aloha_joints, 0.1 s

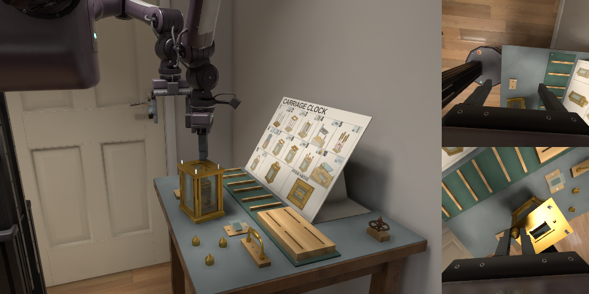R joints 110 -7 -129 100 -46 13 -143, 381 49 151, 0 0 -100, -37 -93 0, 18. L joints 114 62 -123 136 -74 0 71, 331 231 222, 0 0 -100, 100 1 0, 91. Torso joints 880. Base. Camera 168 -739 411, 30 91 -28, 95 -32 0
[1.990, 1.077, -2.144, 2.369, -1.293, -0.005, 1.244, 0.83, 1.923, -0.119, -2.252, 1.750, -0.803, 0.225, -2.498, 0.16, 0.880, 0.000, 0.000, 0.000]

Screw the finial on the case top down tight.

[1.990, 1.076, -2.143, 2.370, -1.293, -0.005, 1.246, 0.83, 1.860, -0.074, -2.188, 1.738, -0.897, 0.184, -2.127, 0.00, 0.880, 0.000, 0.000, 0.000]
